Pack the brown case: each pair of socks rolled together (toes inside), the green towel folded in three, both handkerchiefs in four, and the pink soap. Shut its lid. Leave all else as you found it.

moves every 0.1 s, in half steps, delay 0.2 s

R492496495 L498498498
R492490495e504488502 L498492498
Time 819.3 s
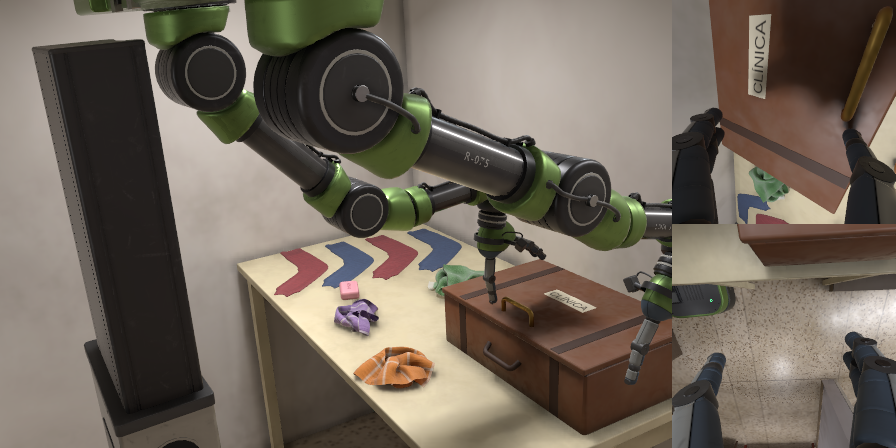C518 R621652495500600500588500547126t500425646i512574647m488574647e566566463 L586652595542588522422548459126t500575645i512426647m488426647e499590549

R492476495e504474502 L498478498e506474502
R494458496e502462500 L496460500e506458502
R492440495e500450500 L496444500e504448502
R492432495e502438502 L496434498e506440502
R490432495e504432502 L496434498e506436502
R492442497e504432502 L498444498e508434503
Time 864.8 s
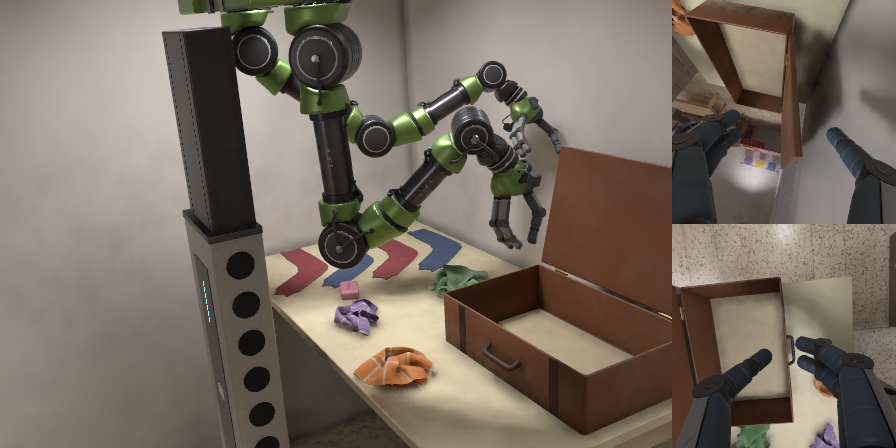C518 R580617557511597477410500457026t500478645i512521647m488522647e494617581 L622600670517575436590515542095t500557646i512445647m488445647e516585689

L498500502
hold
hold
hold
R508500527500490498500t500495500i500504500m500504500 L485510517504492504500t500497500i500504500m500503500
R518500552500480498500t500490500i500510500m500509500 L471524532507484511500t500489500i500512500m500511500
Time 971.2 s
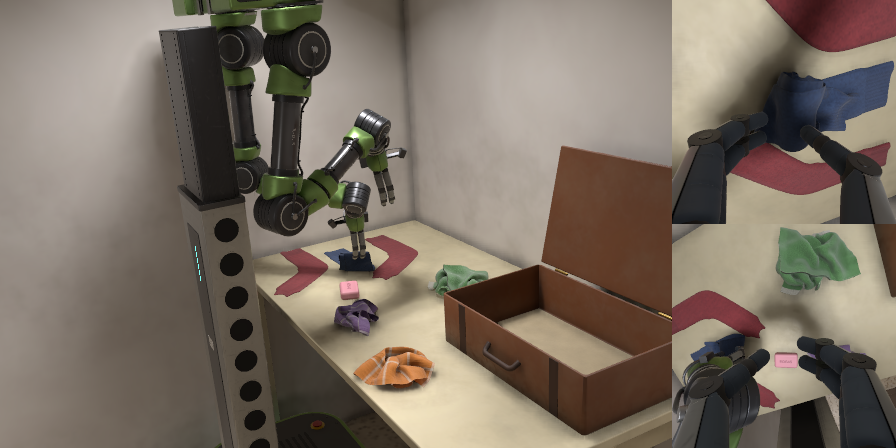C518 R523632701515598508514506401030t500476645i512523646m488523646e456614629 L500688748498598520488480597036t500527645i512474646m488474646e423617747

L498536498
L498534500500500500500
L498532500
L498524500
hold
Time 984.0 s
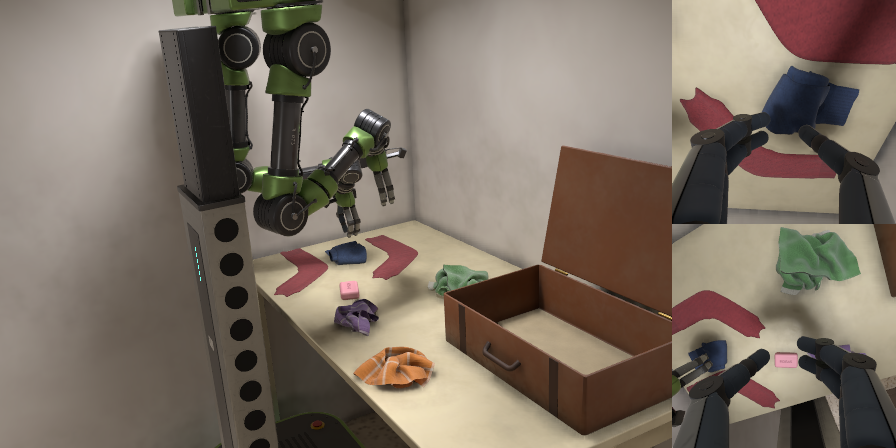C518 R523631701516598508514506401030t500476645i512523646m488523646e456614629 L494676767505600503457499590032t500525645i512476646m488476646e413616744

L511554493521532514500
L511554493521532514500
L509554493519530512500
L504548496513522507500
L502542498
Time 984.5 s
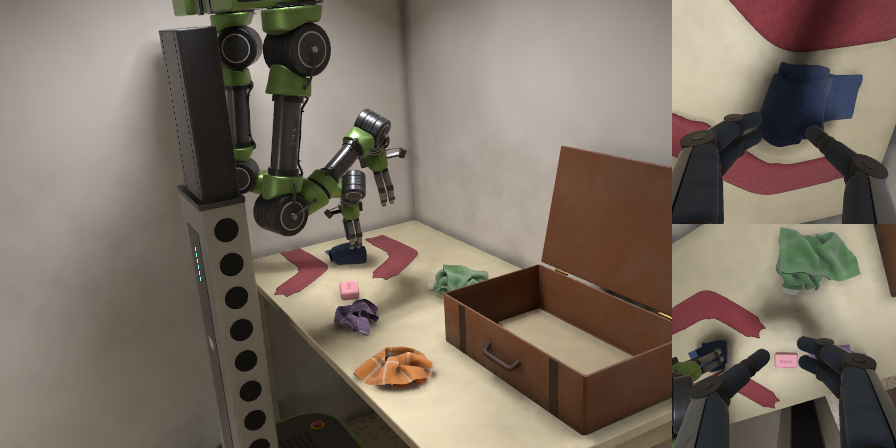C518 R523632701516598508514506401030t500476645i512523646m488523646e456614629 L497687766497598517478483596048t500533645i512468647m488468647e418617746

L500536500
L500536500
L498534500500500500500
L498534498
hold
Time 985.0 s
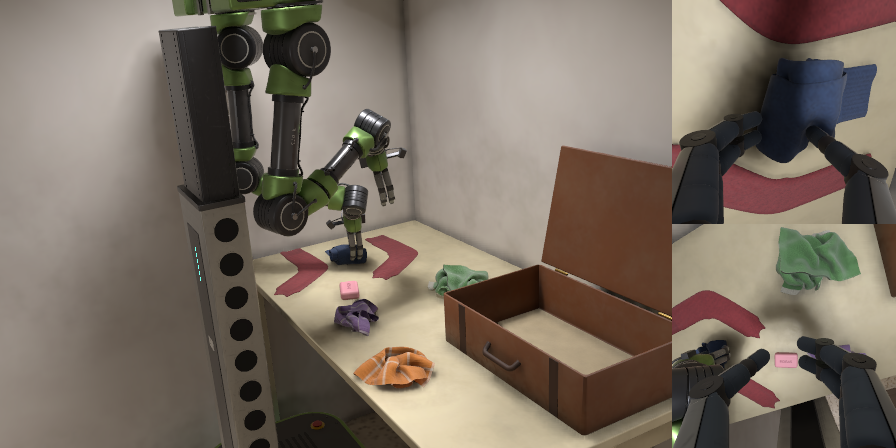C518 R523631701516598508514506401030t500476645i512523646m488523646e456614629 L497694766497598520484479596048t500533645i512468647m488468647e420617746

L498512500
L498504500
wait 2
L498502502t500498500i500502500m500502500
L500502504t500495500i500505500m500505500
hold
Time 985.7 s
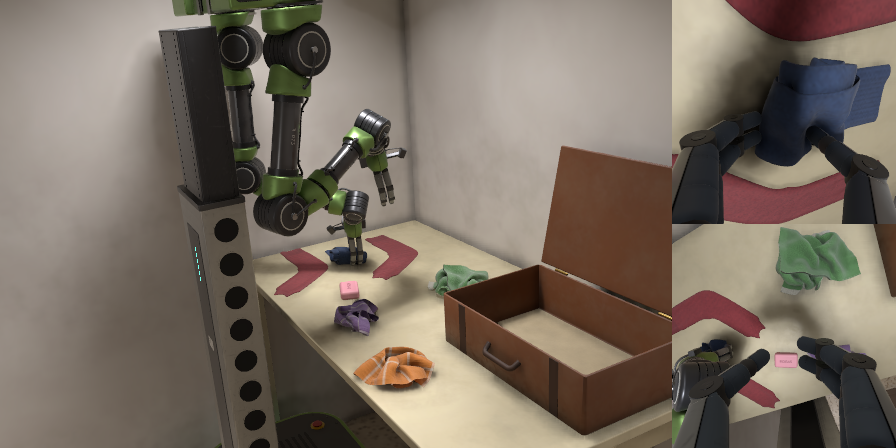C518 R523632701516598508514506401030t500476645i512523646m488523646e456614629 L497698766496598521484479596048t500533645i512468647m488468647e421617746

L498500506498500500500t500495500i500505500m500505500
L498500506t500495500i500505500m500505500
L498500506t500495500i500505500m500505500
L498500504498500500500t500495500i500505500m500505500
L498500504t500495500i500505500m500505500
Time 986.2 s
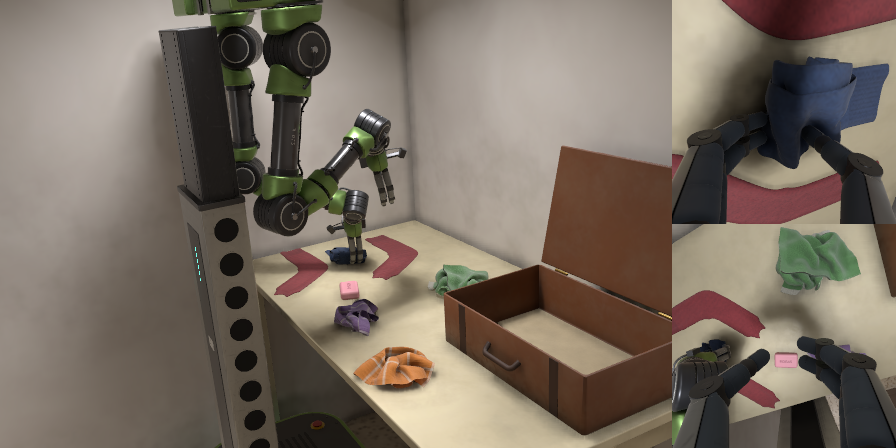C518 R523632701516598508514506401030t500476645i512523646m488523646e456614629 L497698767496598520484480597034t500527645i512475647m488475647e421617746

L498502506t500495500i500505500m500505500
L498502506498500500500t500495500i500505500m500505500
L498502506t500495500i500505500m500505500
L498500506t500495500i500505500m500505500
L496502506498500498500t500495500i500506500m500506500
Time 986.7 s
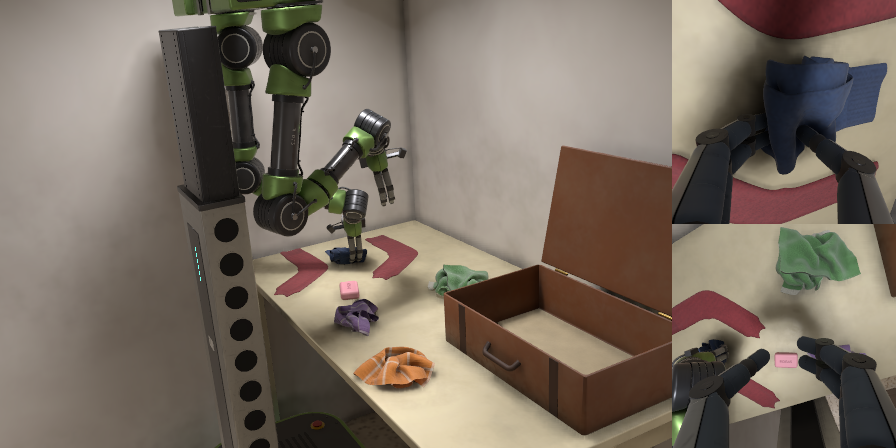C518 R523631701516598508514506401030t500476645i512523646m488523646e456614629 L497698768496598519484481597023t500521646i512481647m488481647e421617745

L496502506t500495500i500506500m500506500
L496502506t500494500i500506500m500506500
L498502506498500500500t500499499i500507499m500507499
L498502506t500500499i500508499m500508499
L498504506i500508499m500508499
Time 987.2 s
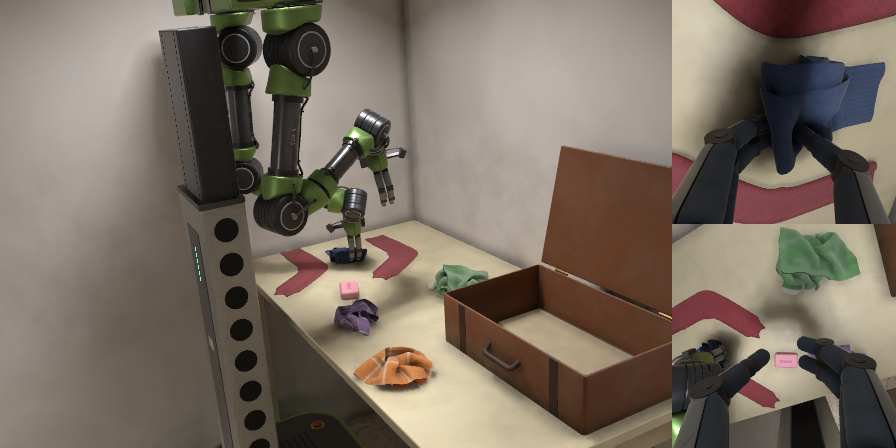C518 R523631701516598508514506401030t500476645i512523646m488523646e456614629 L497698769497598518484481597014t500518646i512486648m488487648e420617745

L497504508498500500500i500507499m500508499
Lt500499500i500508499m500508499
L496502506498500500500i500508499m500508499
Li500508499m500508499
Lt500496499i500505498m500505498
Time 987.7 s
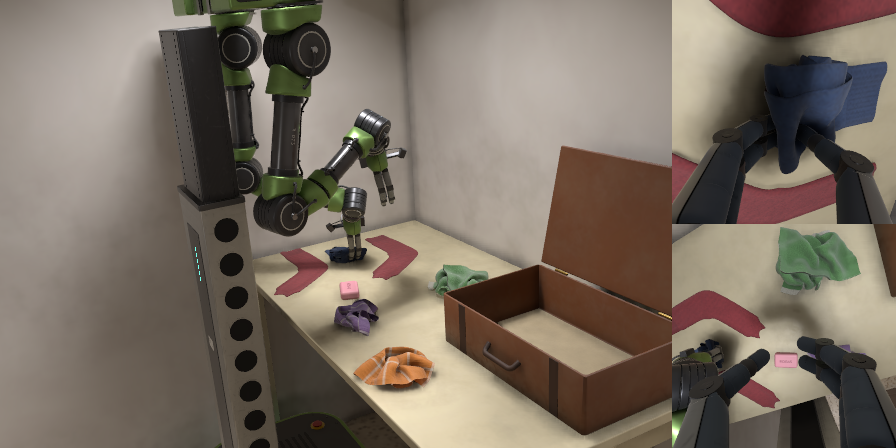C518 R523631701516598508514506401030t500476645i512523646m488523646e456614629 L496698770497598517484482597012t500522646i512492648m488493648e420617745

Lt500490497i500508496m500508496
Lt500486495i500510494m500511494
Lt500485495i500511495m500511495
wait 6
L498496504486496497500
L496488506476494496500
L495480510466492493500
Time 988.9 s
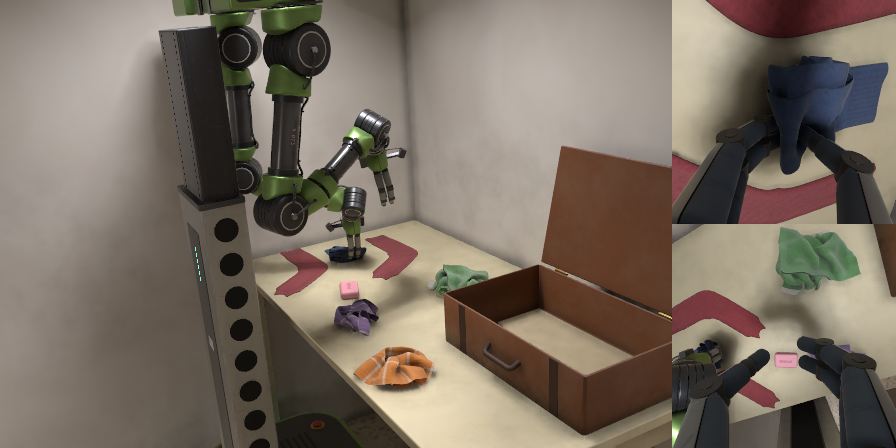C518 R523631701516598508514506401030t500476645i512523646m488523646e456614629 L496698770497599517484483597009t500521646i512494647m488496647e419617745

L493476511464492493500
L490464521468488493500
L486454529474486494500
L483452539480484494500
L478456544484484495500
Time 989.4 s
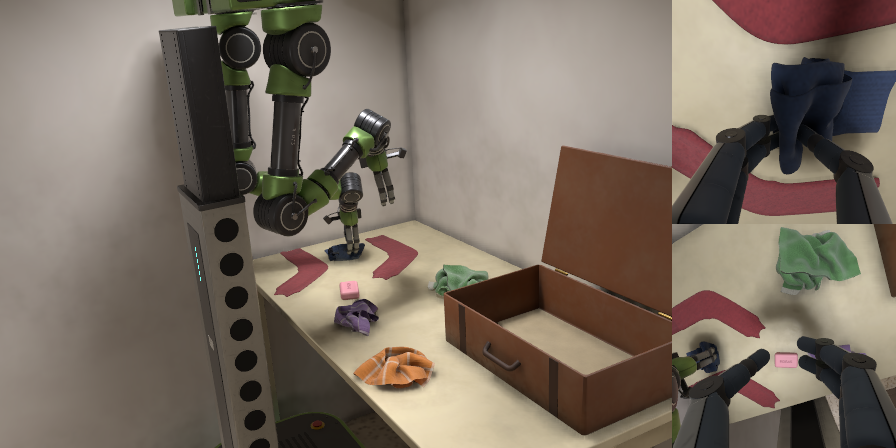C518 R523631701515598508514506401030t500476645i512523646m488523646e456614629 L495692773501600493476507597008t500520646i512494647m488495648e416617742

L476466548486484497500m500511495
L474474552488484497500
L474484552488484497500
L473492554488486495500
L476502550486486495500
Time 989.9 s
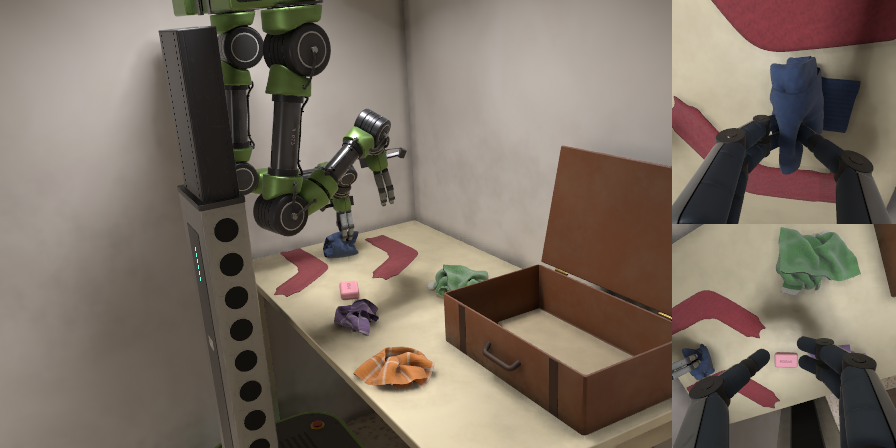C518 R523631701516598508514506401030t500476645i512523646m488523646e456614629 L490685783506598483466518592008t500520645i512494648m488495648e416617739

L476512548487486493500
L479518540486484495500
L483524535489486493500
L488528525489490493500
L491530517489494493500
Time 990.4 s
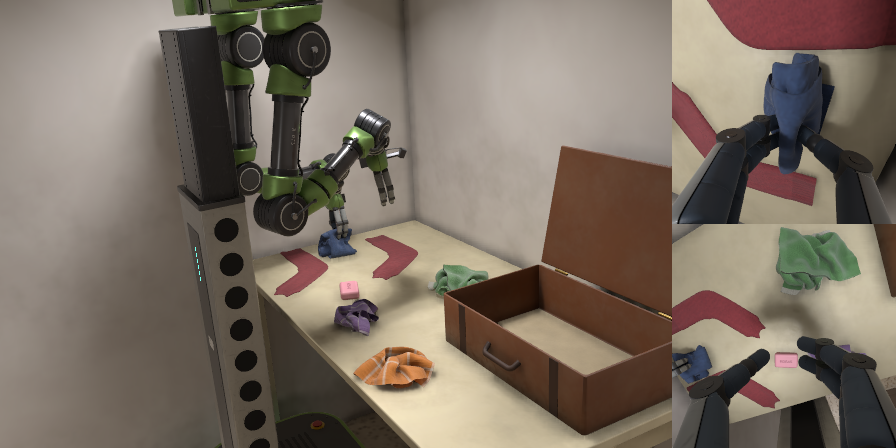C518 R523631701516598508514506401030t500476645i512523646m488523646e456614629 L486687792512596475458528586008t500520645i512494648m488495648e420617738

L493522509
hold
hold
hold
hold
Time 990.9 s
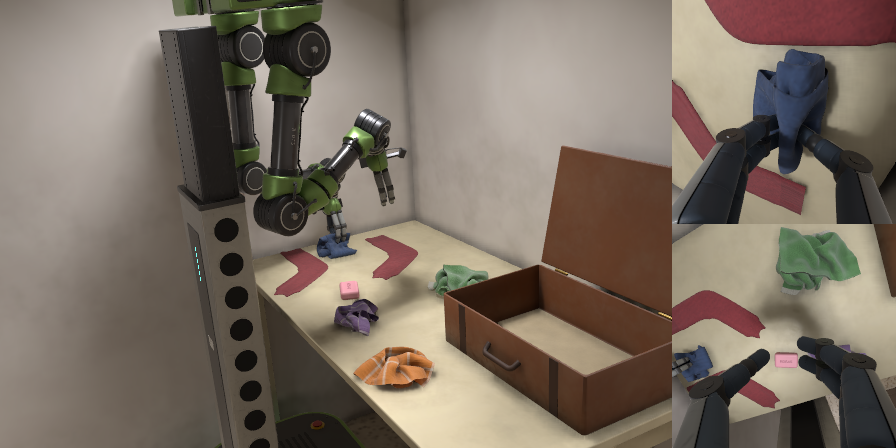C518 R523632701516598508514506401030t500476645i512523646m488523646e456614629 L485692794516594470457534583008t500519645i512494648m488495648e421617739

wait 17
L498500504504500502500
L495500510508500505500t500491497i500507496m500506496
L493500513510500505500t500499499i500494499m500493499
L491500515511500507500t500506500i500483499m500482499
L491500513512500505500t500508500i500482499m500481499
L491502513512500505500t500508500i500484499m500484499
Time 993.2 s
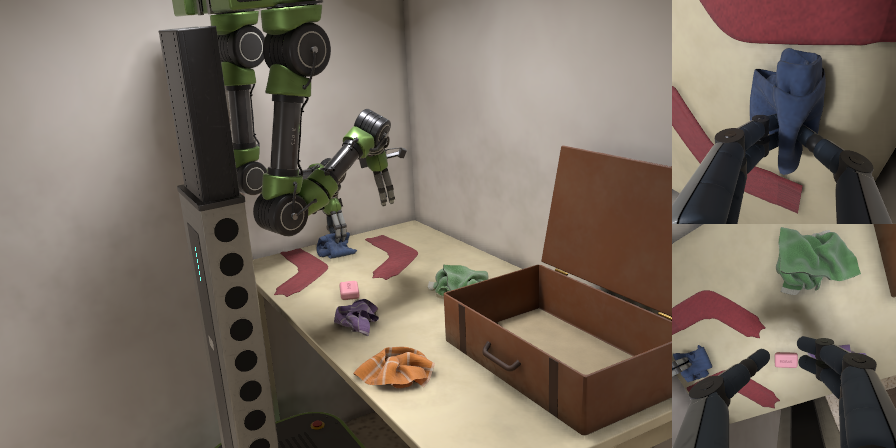C518 R523632701516598508514506401030t500476645i512523646m488523646e456614629 L485692795514595473456530584010t500519645i512492647m488493647e421617739

L491502511510500505500t500504500i500492500m500492500
L493500509508500505500t500501500i500498500m500497500
L493500509508500505500
L493498509508500505500t500498500i500502500m500502500
L493488507510500503500t500494499i500505499m500505499
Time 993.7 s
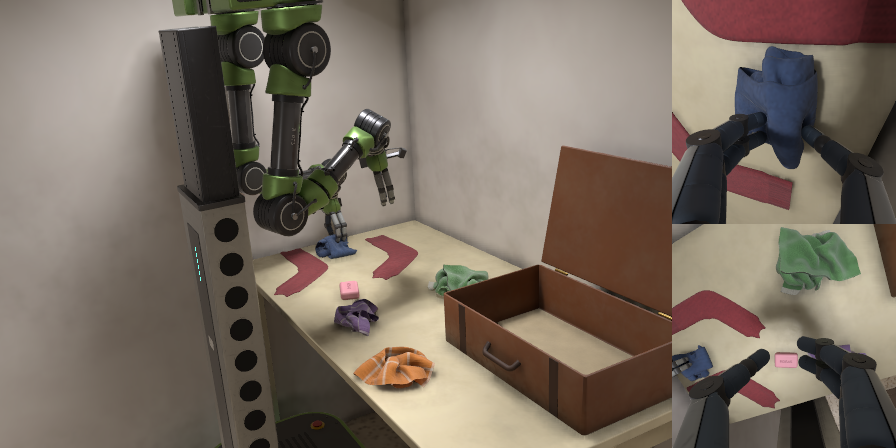C518 R523632701516598508514506401030t500476645i512523646m488523646e456614629 L483692799510598480455522586037t500528645i512473646m488474646e421617739

L496476506510500501500t500491497i500507498m500508498
L496466504510500501500t500493498i500506499m500506499
L498462500510500501500t500497500i500503500m500502500
L503458486512500501500t500501502i500500501
L512456471514500501500
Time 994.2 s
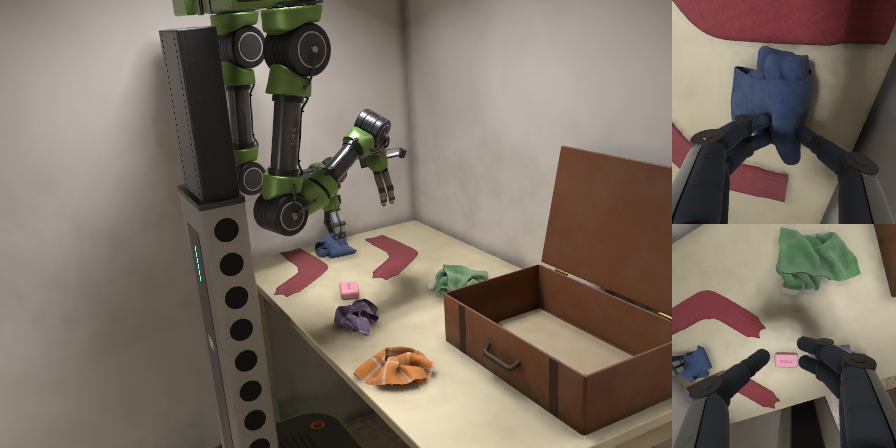C518 R523632701515598508514506401030t500476645i512523646m488523646e456614629 L482689800508599487454516588022t500519643i512480645m488481645e419617738

L517452459516500503500t500507501i500494501m500494501
L522452454516500505500
L522452452516500505500m500495501
L522454454514498503500
L515468467510498503500
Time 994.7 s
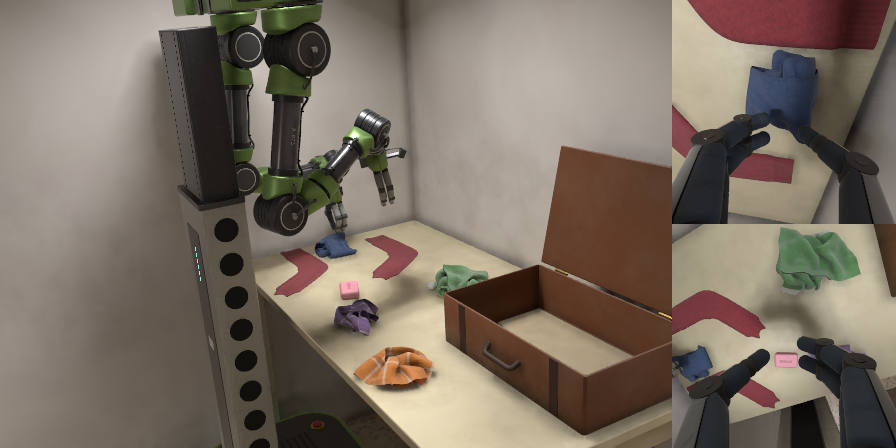C518 R523632701516598508514506401030t500476645i512523646m488523646e456614629 L484680795506600496454507589032t500525645i512476646m488477646e415616737

L507482483
hold
hold
hold
hold
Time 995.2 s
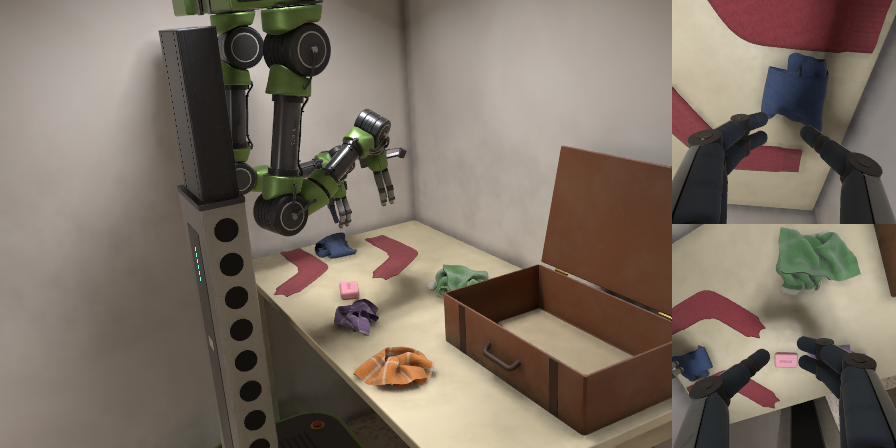C518 R523631701516598508514506401030t500476645i512523646m488523646e456614629 L487674789504600503453500588035t500527645i512474647m488475646e414616739

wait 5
B496500500
B485500500
B469500500
B455500500
B446500500
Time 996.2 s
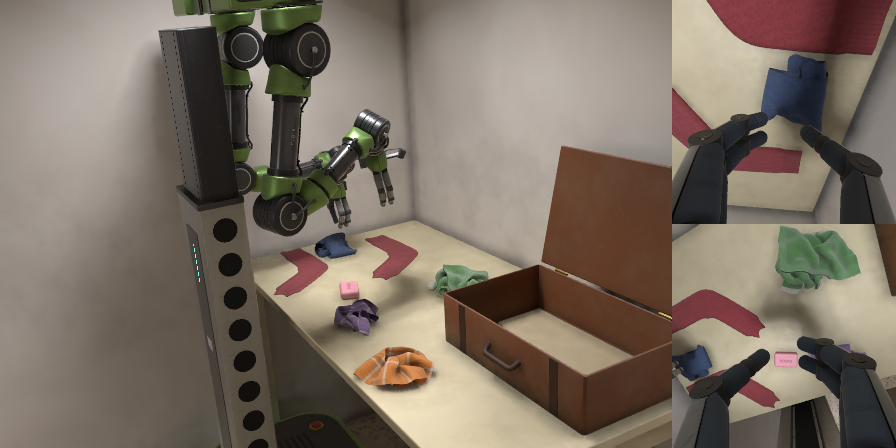C518 R520632700515599508513506401030t500476645i512523646m488523646e450614626 L485675788504600502453500588035t500527645i512474647m488475646e408616736

B445500500
B450500500
B461500500
B477500500
hold
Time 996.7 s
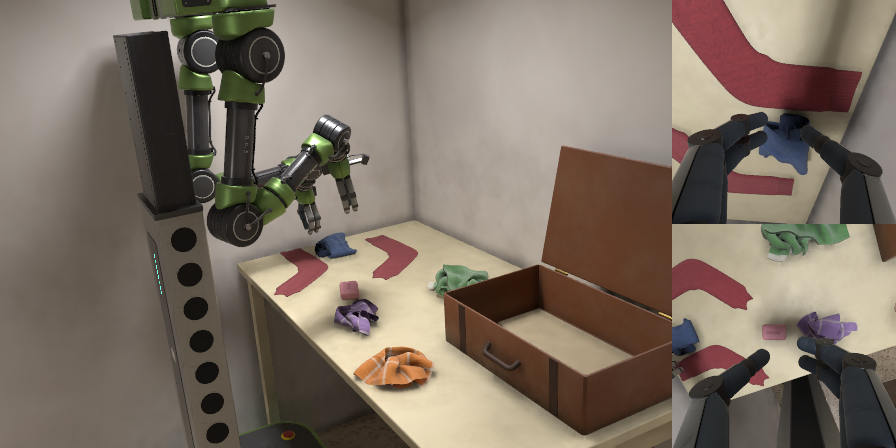C518 R492631687516598508514506401030t500476645i512523646m488523646e426614615 L458674775505600503453500588035t500527645i512474647m488475646e384616725

hold
hold
hold
hold
hold
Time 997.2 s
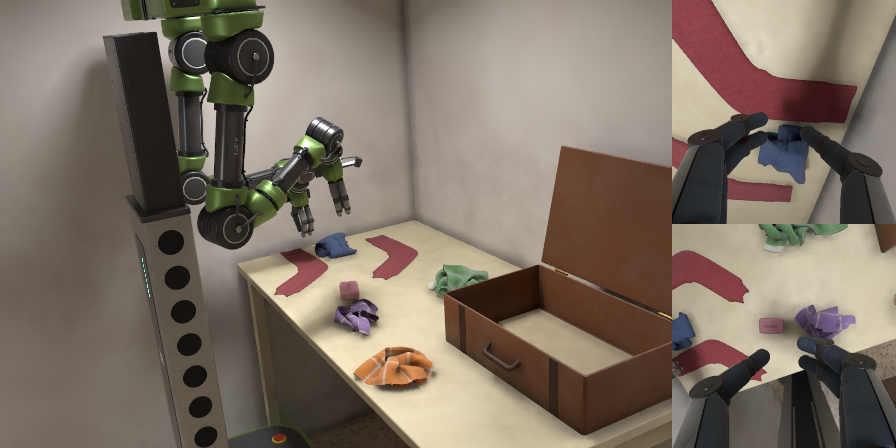C518 R493632687515599508513506401030t500476645i512523646m488523646e425614615 L457675775504600502453500588035t500527645i512474647m488475646e383616724

hold
hold
hold
hold
hold
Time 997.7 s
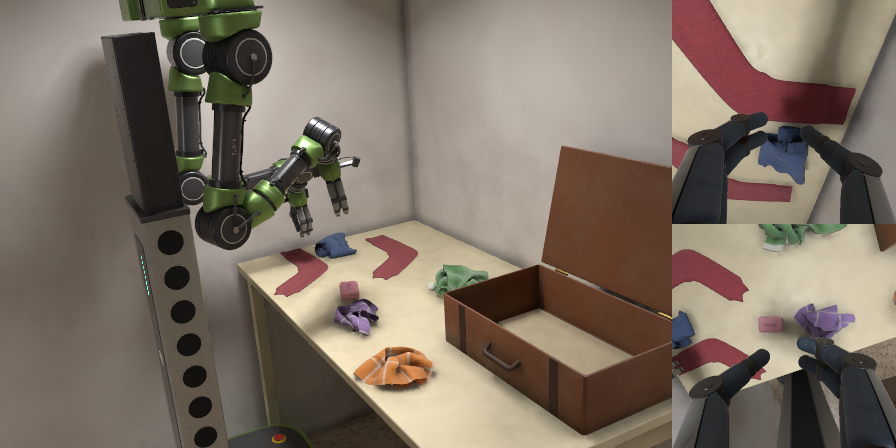C518 R491631686516598508514506401030t500476645i512523646m488523646e425614615 L456674775504600502453500588035t500527645i512474647m488475646e382616724

hold
hold
R486510519498488500500 L496494506i500501500
R475522540496474498500 L493490513t500497499i500503499m500503499
R465532555494464498500 L492486519t500498500i500503500m500502500
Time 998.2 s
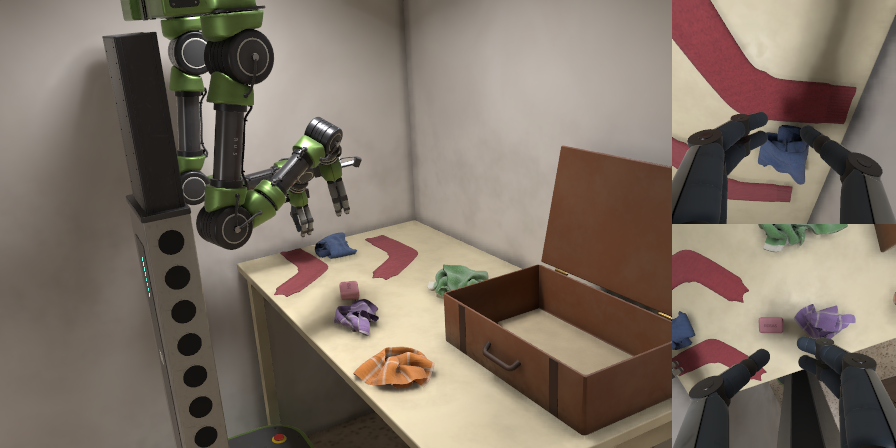C518 R491632687516598508514506401030t500476645i512523646m488523646e425615615 L456674775504600502453500588035t500527645i512474647m488475646e383616724

R459536561492460497500 L492486521500500498500t500498500i500502500m500502500
R453536562492458497500 L490486521t500495499i500504499m500504499
R449534562494458498500 L488486521t500500501i500501500m500501500
R443534557494458498500 L488484521t500496499i500504499m500503499
R441534557494458498500 L486484521t500502501i500499501m500499501
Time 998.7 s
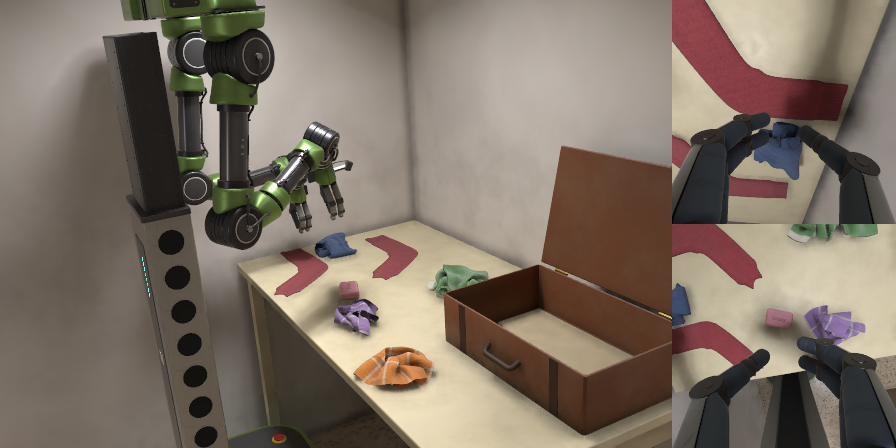C518 R484638698516599507538501407030t500476645i512523646m488523646e432616616 L455672779505600502453500588027t500523644i512478646m488478646e383616723

R437534555494458498500 L486484521500500498500
R435532553494458498500 L486484521t500502501
R432532551496458498500 L486484521
R428532548496458498500 L486484521i500499500
R424532546496458498500 L486484521502500500500
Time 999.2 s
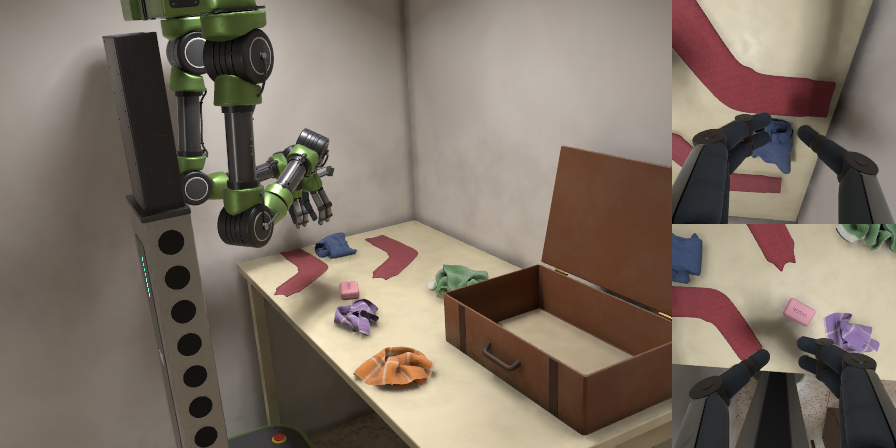C518 R473644708516598507561496421030t500476645i512523646m488523646e437617618 L452669783506600502453501588029t500524645i512478647m488477647e383616722

R424530540494460498500 L486486519
R444520527496472500500 L489488513
R469510515498484500500
hold
hold
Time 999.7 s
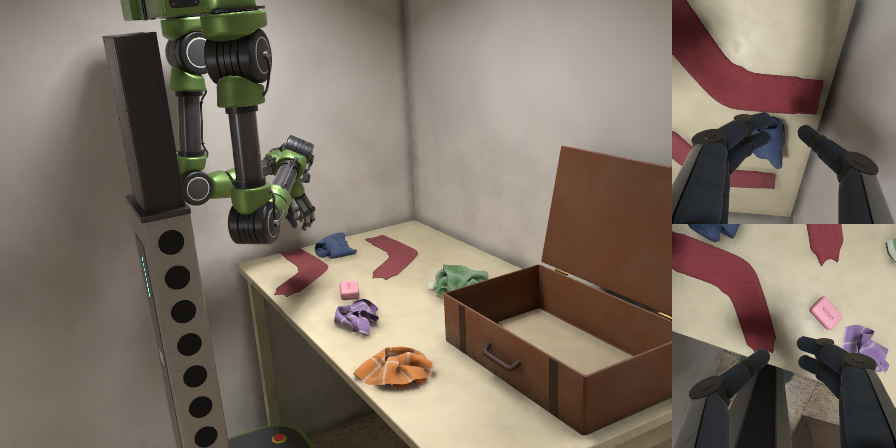C518 R458651718516598508581491442030t500476645i512523646m488523646e442617623 L450666787506600503453500589030t500524645i512477647m488477647e384616721

hold
hold
hold
R498504498 L500504498
R498516498e500518498 L500518498e498518498
R498536498e500536498 L498536498e498536498
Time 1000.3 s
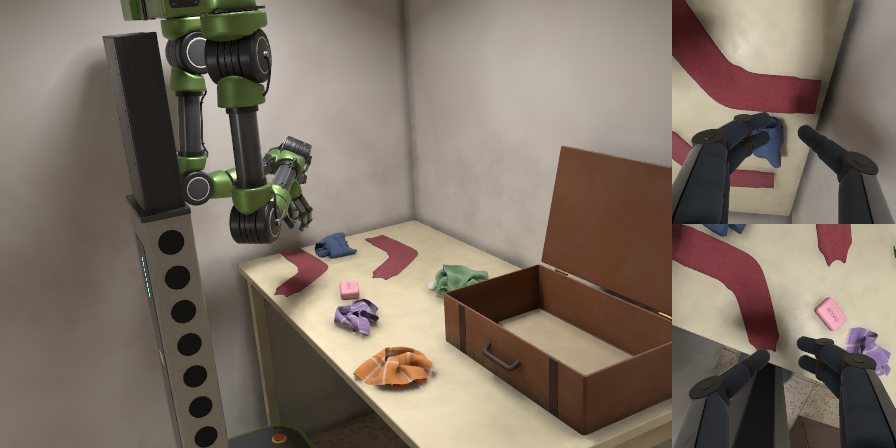C518 R457651718515598508582492443030t500476645i512523646m488523646e442617623 L450666787506600503453500589030t500524645i512477647m488477647e384616721

R498552498e500550498 L498552498e498550498
R500558498e500554498 L498556500e498554498
R500554500e500554500 L500552500e498554498
R500540500e500548502 L500540500e498548498
hold
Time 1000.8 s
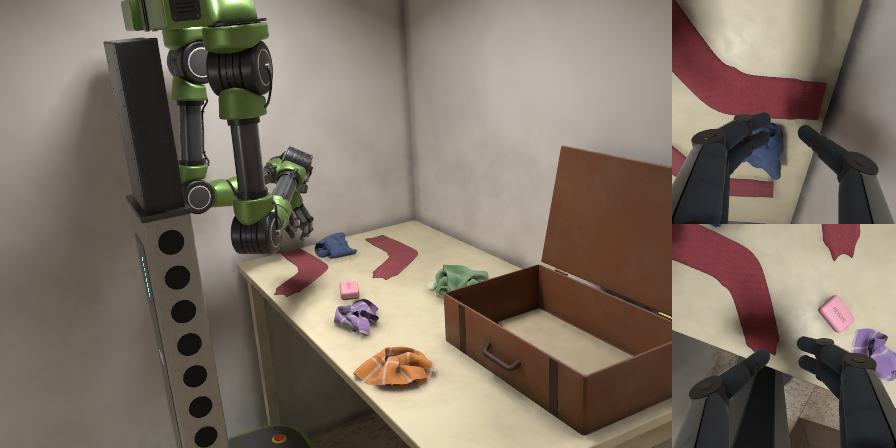C518 R457661718515598508582492443030t500476645i512523646m488523646e442626623 L450676787506600503453500589030t500524645i512477647m488477647e384625721

hold
L498500498
hold
R498500498 L498500498
R498500498
R498502498t500501500i500499500m500499500 Lt500501500m500499500
R490518499500500502500t500503499i500498500 L498508504
R482540501498500506500t500501500i500499500 L495518510
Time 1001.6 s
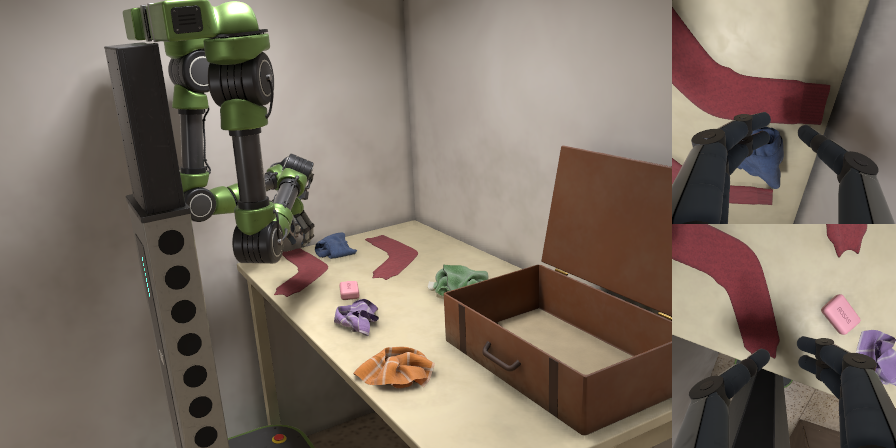C518 R457664718515598508582492443030t500476645i512523646m488523646e442630623 L450679787506600503453500589030t500524645i512477647m488477647e384629721

R474558502495500510500t500503500i500498500m500498500 L493528515500502502500
R472566502495500512500t500500501i500501500m500500501 L493532517498502504500
R470568503495500512500 L493532517
R470570503495500512500 L493532517498500504500
R470570503495500512500t500499500 L491532517500500504500
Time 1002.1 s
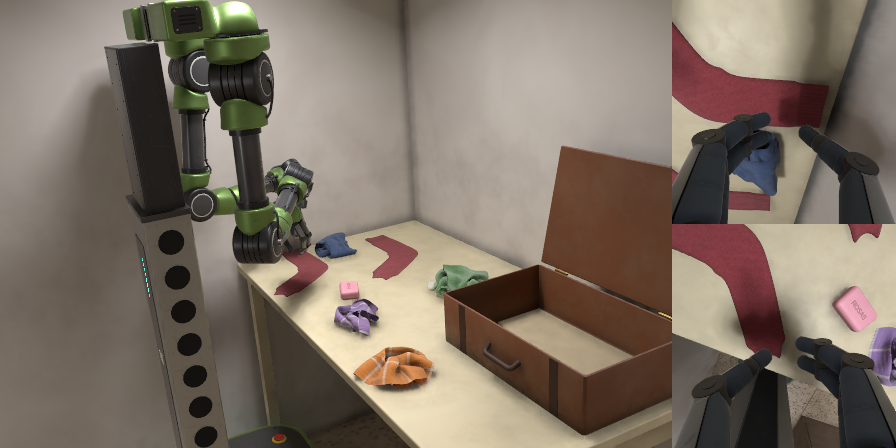C518 R453673719510599505582494443026t500478646i512521646m488522647e442630623 L449683790505600502454500589031t500525646i512477647m488476647e385629722

R470570503495500510500 L490534519500500504500
R470570503495500510500 L492534519500500504500
R470568503495500510500 L493532517498500504500
R478560500497500508500 L495532514
R486546499500500506500 L496530506
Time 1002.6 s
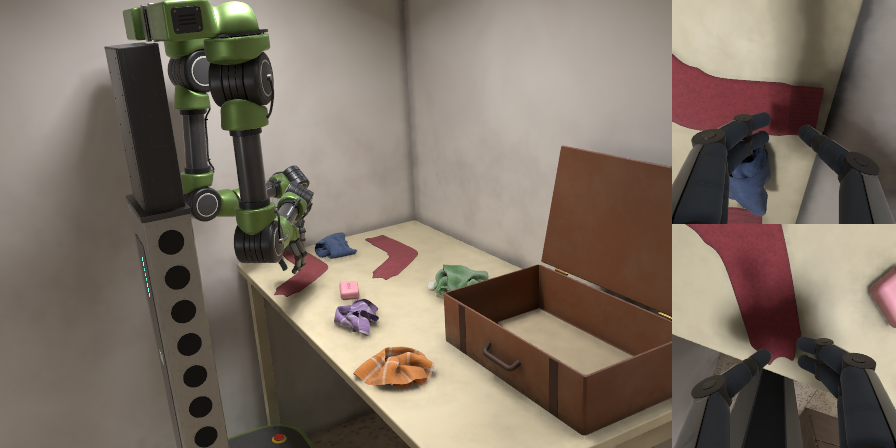C518 R447687720503600501582498443028t500477646i512522646m488522647e442630625 L447690794502600501454500589031t500525646i512477647m488476647e388629723

R494536498 L498530502
R496530498 L498528498
R498530498 L498528498
R498528498 L498528498
R498522498 L498522498
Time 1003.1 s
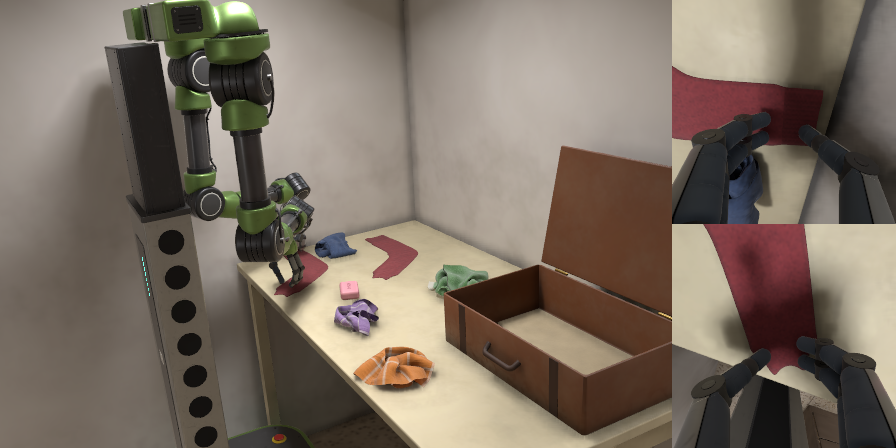C518 R445696720500600500582500443028t500477646i512522646m488522647e443630626 L447697795501600500454500589031t500525646i512477647m488476647e389630724

hold
hold
hold
Rt500503500i500498501m500496500 L500502498t500498500i500502500m500503500
Rt500506500i500496501m500494500 L502502496t500495500i500505500m500505500
